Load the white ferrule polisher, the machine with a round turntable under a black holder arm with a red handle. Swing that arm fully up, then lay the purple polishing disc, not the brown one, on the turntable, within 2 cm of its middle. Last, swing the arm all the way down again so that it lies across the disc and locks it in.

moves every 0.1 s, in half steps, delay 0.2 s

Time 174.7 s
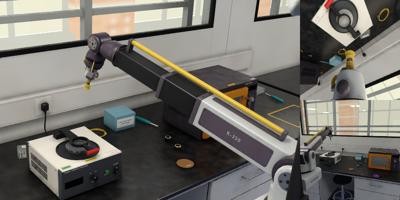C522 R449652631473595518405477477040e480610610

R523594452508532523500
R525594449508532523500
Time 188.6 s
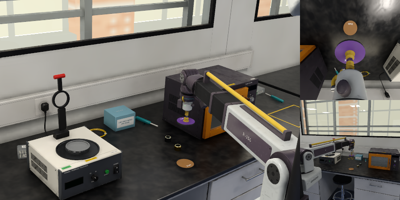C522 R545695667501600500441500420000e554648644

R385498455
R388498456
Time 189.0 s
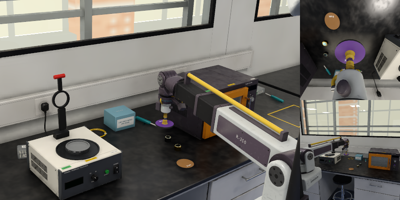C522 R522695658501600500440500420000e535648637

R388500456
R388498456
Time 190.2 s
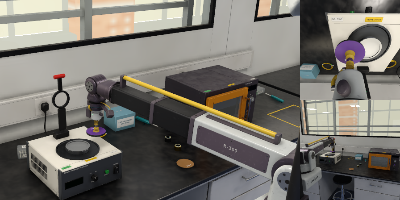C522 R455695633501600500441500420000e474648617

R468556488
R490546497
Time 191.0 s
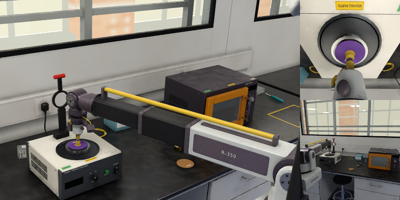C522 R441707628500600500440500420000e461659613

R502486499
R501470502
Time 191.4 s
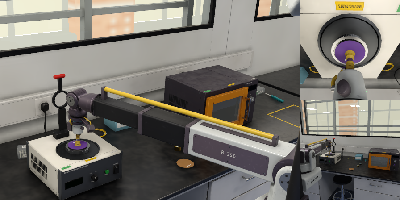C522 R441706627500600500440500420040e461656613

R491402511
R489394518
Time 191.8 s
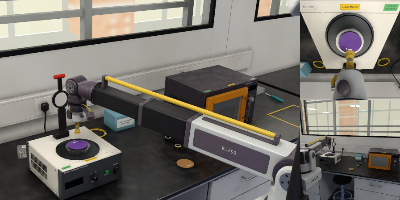C522 R440692629500600500441500420040e460645614

R479394531
R479394531
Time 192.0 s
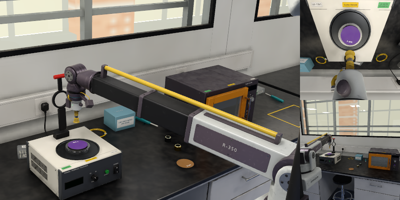C522 R439681631500600500440500420040e459636616

R478396533
R473398539
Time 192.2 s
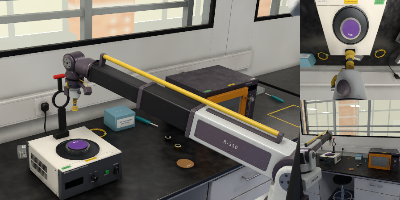C522 R436671634500600500440500420040e456626619

R464410548
R454422558
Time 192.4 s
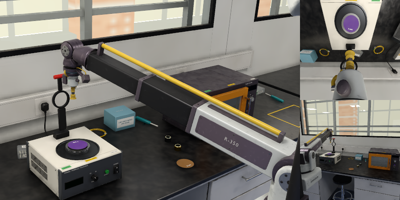C522 R434660637500600500440500420040e454617623

R442448571
R436470577
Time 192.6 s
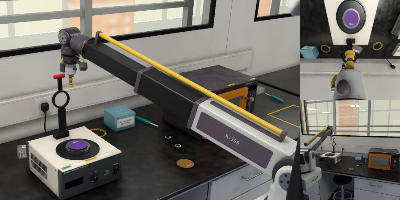C522 R431651642500600500440500420040e451608627

R439490574
R448504563
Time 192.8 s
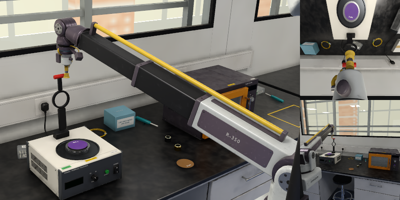C522 R426644648500600500441500420040e445602634

R464522542
R476540527
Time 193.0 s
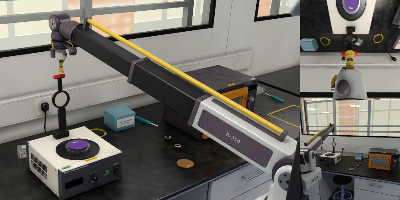C522 R418643658500600500440500420040e436601644

R489546512
R497540503
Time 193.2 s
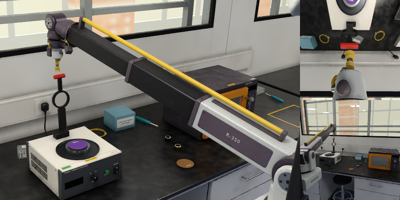C522 R415646662500600500440500420040e433604647

R501524497
hold
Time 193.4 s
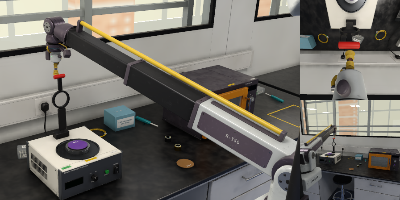C522 R414650663500600500440500420040e433606648

hold
R500500500
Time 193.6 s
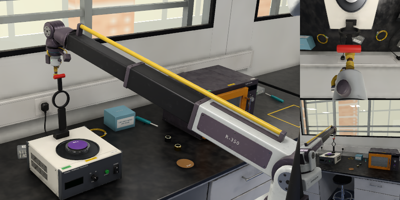C522 R414653663500600500440500420040e433609647

hold
R504500494
R514498485
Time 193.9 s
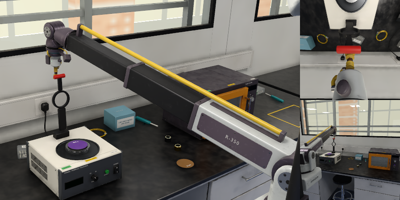C522 R414653663500600500440500420040e433609647

R529496467
R542498451
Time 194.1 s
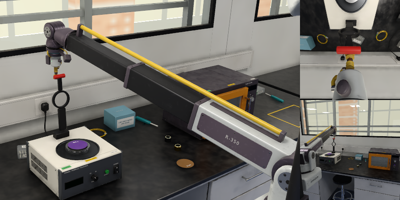C522 R414653662500600500440500420040e433609647

R557504434
R568512421
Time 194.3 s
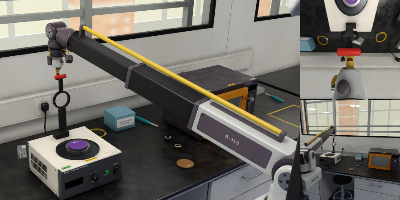C522 R417652658500600500440500420040e436609644

R574524415
R574536415
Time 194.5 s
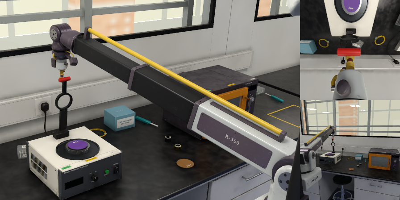C522 R425653649500600500441500420040e444610634

R571550418
R566560422
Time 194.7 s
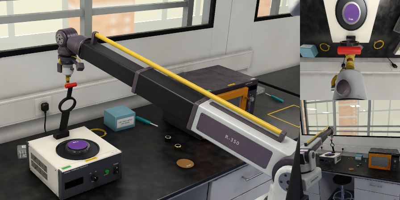C522 R431656643500600500441500420040e448612630

R562572428
R556582434
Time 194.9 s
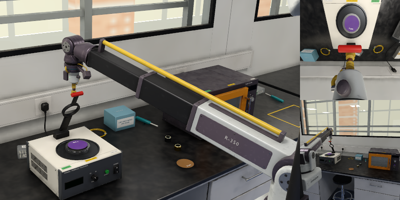C522 R437661635500600500440500420040e455616622

R548590443
R542598451
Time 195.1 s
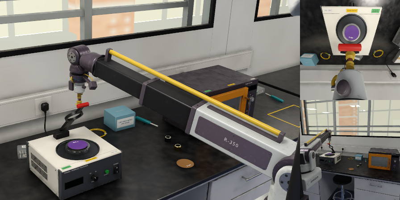C522 R443668628500600500441500420040e462622615

R535602460
R527608467
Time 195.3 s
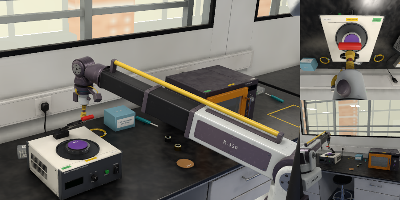C522 R448677622500600500440500420040e467630609

R519600476
R510584486
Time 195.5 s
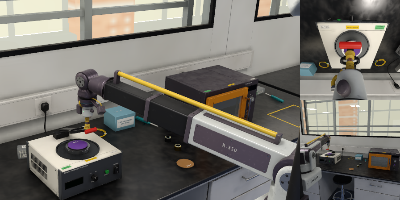C522 R451688618500600500440500420040e471639605

R504560494
R501542497
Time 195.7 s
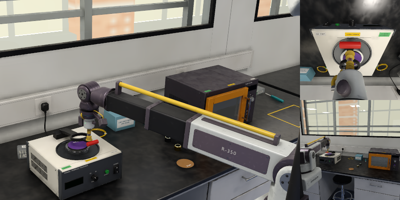C522 R453698616500600500440500420040e473648602

R502524499
hold
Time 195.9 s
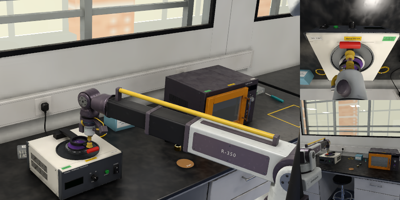C522 R453704616500600500440500420040e474656601

hold
hold
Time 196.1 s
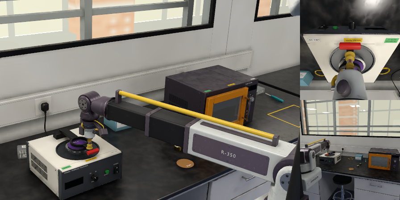C522 R453705616500600500440500420040e474656601

R502482499
R503460497
R506430494
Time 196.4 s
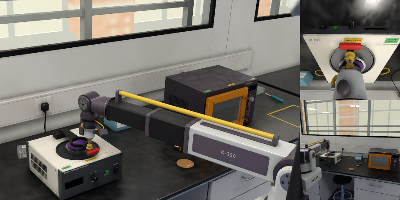C522 R453705616500600500440500420040e474656601

R511410488
R517400481
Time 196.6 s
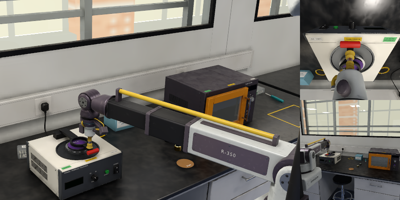C522 R454702615500600500440500420040e474654601

R519406476
R518424479
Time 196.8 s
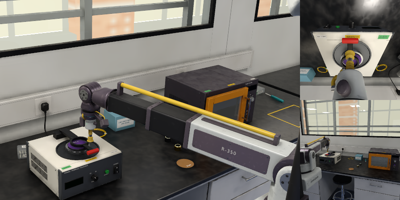C522 R454693614500600500440500420040e475646600

R514448485
R507474491
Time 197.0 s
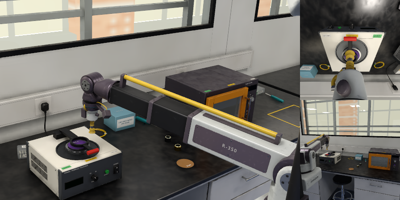C522 R457682611500600500441500420040e478635597

R503492497
hold
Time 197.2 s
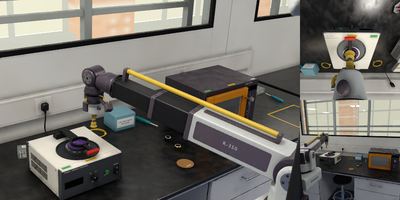C522 R458678610500600500441500420040e478633596

hold
hold
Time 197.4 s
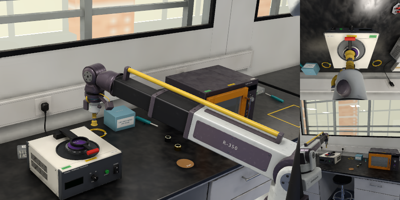C522 R458677610500600500441500420040e479632596

hold
hold
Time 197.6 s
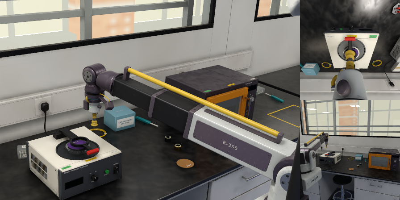C522 R458677610500600500440500420040e479632596

hold
hold
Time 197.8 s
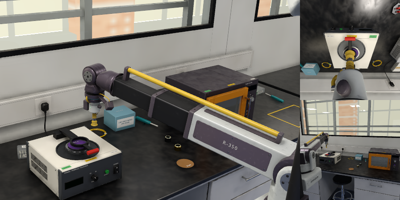C522 R458677610500600500440500420040e479632596

hold
hold
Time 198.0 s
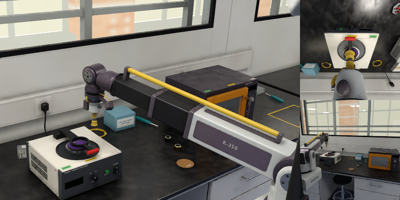C522 R458677610500600500440500420040e479632596

done
